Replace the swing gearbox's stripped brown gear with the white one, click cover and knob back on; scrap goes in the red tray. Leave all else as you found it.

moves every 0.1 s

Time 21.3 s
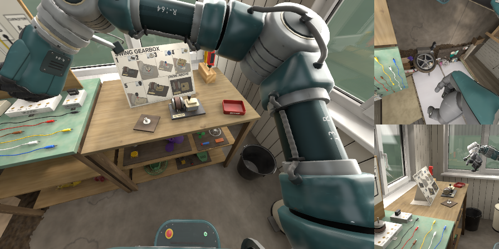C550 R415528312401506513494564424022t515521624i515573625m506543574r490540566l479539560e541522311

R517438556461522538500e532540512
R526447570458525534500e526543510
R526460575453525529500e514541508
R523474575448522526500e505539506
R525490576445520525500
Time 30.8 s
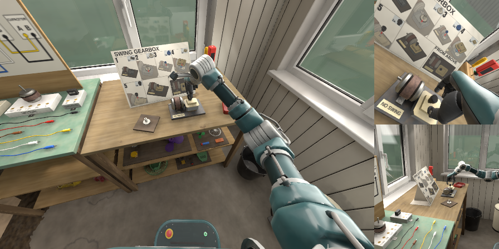C550 R505602390499600503476497597022t515521624i516572626m507543574r490540566l478539560e563586308

hold
hold
R499501499t500505500i499494500
hold
R498501498t500505500i500493500
Rt500505500i501492500
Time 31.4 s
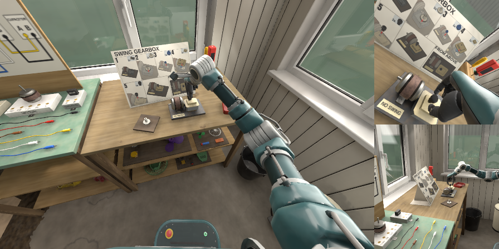C550 R505602389499600503476497597013t515526624i515566626m507543574r490540566l478539560e563586307

R499500499t500504500i501493500
Rt500505500i501492500
Rt500504500i500498499
Rt500502500
Rt501514496i503482494m500500499r500500499l501501499
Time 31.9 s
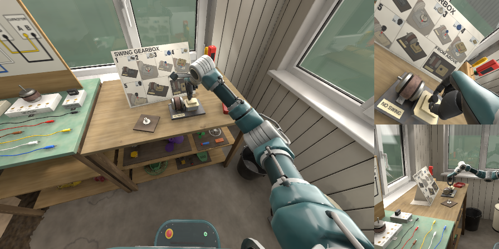C550 R505602390499600503476497597008t515530625i516562626m507544574r490540566l478539560e563586307

Rt503527489i506468486m500500497r500500497l501500497
Rt505537482i508459478
Rm500500497r500500497l501500497
Rm500500497r500500497l501500497
Rt504536482m500500497r500500497
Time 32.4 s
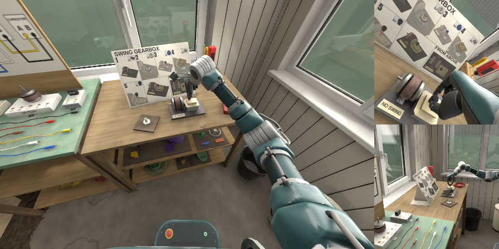C550 R505602389499600503476497597004t515533624i516560626m507544569r490540562l480539555e563586307

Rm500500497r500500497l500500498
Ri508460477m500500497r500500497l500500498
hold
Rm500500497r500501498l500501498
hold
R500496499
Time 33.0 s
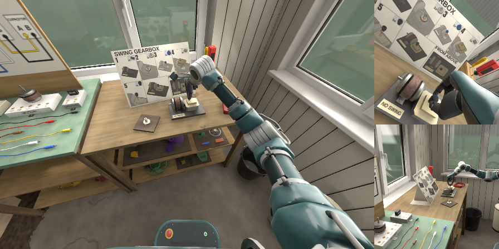C550 R505602389499600503476497597004t516533624i516560626m507544565r491541558l479540552e563586307

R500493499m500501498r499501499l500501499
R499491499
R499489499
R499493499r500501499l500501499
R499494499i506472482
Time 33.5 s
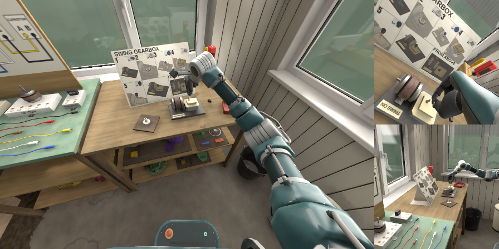C550 R505599390499600503476497597000t513541621i518549622m507545563r490542557l478541551e563585308

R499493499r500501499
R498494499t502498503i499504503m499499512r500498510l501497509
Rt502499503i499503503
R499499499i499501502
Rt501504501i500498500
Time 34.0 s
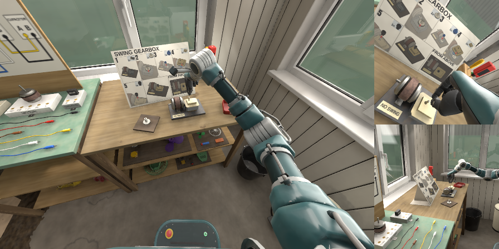C550 R505597390499600503476497597000t514539624i516553626m506544574r490540566l479539559e562584309

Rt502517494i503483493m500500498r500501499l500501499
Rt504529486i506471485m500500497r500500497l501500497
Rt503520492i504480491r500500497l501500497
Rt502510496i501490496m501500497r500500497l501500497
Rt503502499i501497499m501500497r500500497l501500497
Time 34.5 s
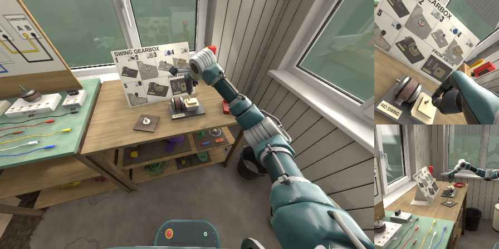C550 R505597390499600503476497597000t512542624i517550625m506544571r490540563l479539556e562584309

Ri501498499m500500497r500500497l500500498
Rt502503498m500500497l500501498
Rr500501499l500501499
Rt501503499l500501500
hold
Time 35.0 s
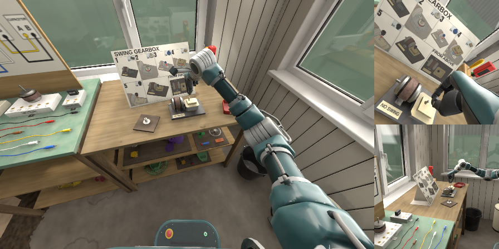C550 R505597390499600503476497597000t514541623i517551625m507544567r490541560l479540554e562584309

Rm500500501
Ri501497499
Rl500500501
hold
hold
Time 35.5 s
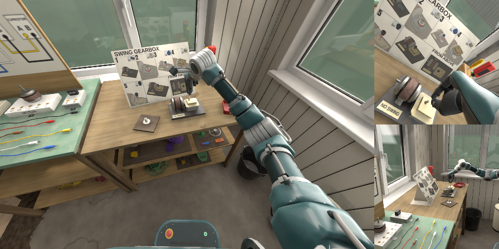C550 R505597390499600503476497597000t514540624i518551625m506544568r490541560l479540555e562584309

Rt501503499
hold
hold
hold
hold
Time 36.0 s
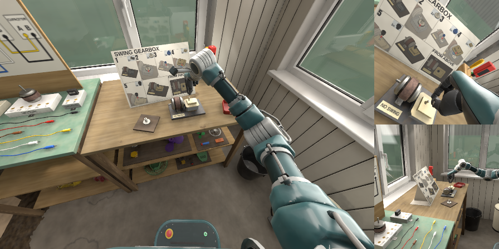C550 R505597390499600503476497597000t514540624i518551625m506544568r490541560l479540555e562584309

hold
hold
R509494500500502500500t501502499i500498500r500500501
R521489501501504501500t501496500i500505501m500500502r500500502l500500501
R532490499502509503500t501485501i499516502m500500504r500500503l501499503
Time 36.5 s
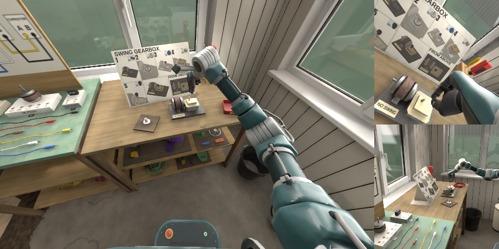C550 R509594390498600504479496598000t514540623i518553626m506544568r490541561l479540555e565583308

R538496497503515504500t500479501i498523501m500500506r499500504l501498503
R540499496504518504500t500483500i497523500l500499503
R539500495504518504500i498513498r500500502
R539500495504518504500t501498500i499503498r500500502
R540499495504518504500
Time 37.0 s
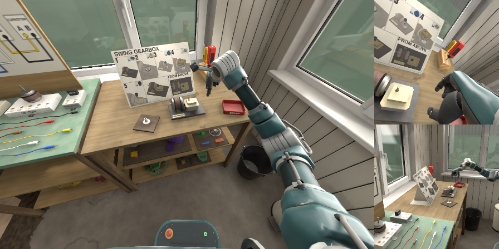C550 R530594388493599512511489599025t514520624i515575626m506544574r490541565l478539559e577588301

R540499495503518504500i500498499
R539499495503518505500e519504486
R539500495504518505500e519503486
R539500494504518504500t500501500i499499500
R539499495503518504500
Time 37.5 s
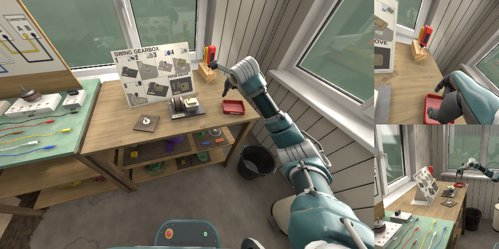C550 R552593386489597522544484588023t515520624i515573625m507544574r490541566l478539559e587591293

R539499495503518504500i500499500
R540499495504518504500
R539499495504518504500
R539499495504518504500
R538500495503518504500
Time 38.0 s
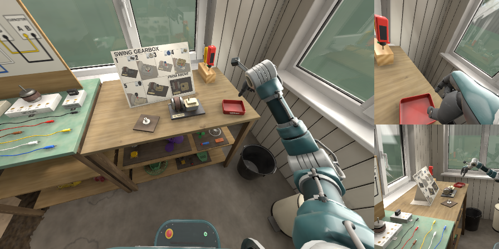C550 R574593384490594533572484567022t515521624i515573625m507544574r490541566l478539559e593593286

R539499495503519504500e509499491
R539499495504518504500e509498492
R539499495504518504500e508499493
R538500495504518504500
R539499495504518504500
